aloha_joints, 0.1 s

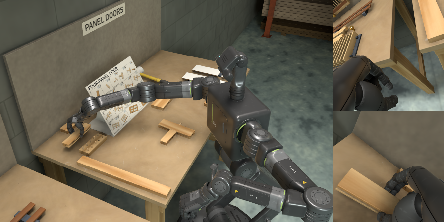R joints 84 26 -71 47 41 -78 65, 705 -334 53, 0 0 -100, 71 -70 0, 32, tips 15 23 124, 23 70 126, 7 70 125, -10 40 60, -21 39 54. L joints 98 96 -95 138 73 -56 26, 345 315 69, 0 0 -100, -94 35 0, 4, tips 15 -33 125, 16 -60 126, 7 -44 74, -10 -40 66, -22 -39 59. Torso joints 270. Base. Camera 692 1048 1100, -27 -78 -57, -95 31 1
[1.706, 1.678, -1.659, 2.407, 1.282, -0.971, 0.462, 0.04, 0.015, -0.033, 0.125, 0.016, -0.060, 0.126, 0.007, -0.044, 0.074, -0.010, -0.040, 0.066, -0.022, -0.039, 0.059, 1.474, 0.458, -1.245, 0.820, 0.713, -1.370, 1.138, 0.33, 0.015, 0.023, 0.124, 0.023, 0.070, 0.126, 0.007, 0.070, 0.125, -0.010, 0.040, 0.060, -0.021, 0.039, 0.054, 0.270, 0.000, 0.000, 0.000]

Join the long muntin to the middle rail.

[1.707, 1.678, -1.658, 2.407, 1.283, -0.972, 0.462, 0.04, 0.015, -0.034, 0.125, 0.015, -0.060, 0.126, 0.006, -0.044, 0.074, -0.010, -0.040, 0.066, -0.021, -0.038, 0.059, 1.522, 0.463, -1.278, 0.823, 0.755, -1.392, 1.129, 0.18, 0.018, 0.053, 0.113, 0.021, 0.053, 0.121, 0.006, 0.054, 0.120, -0.010, 0.041, 0.058, -0.021, 0.040, 0.052, 0.270, 0.000, 0.000, 0.000]
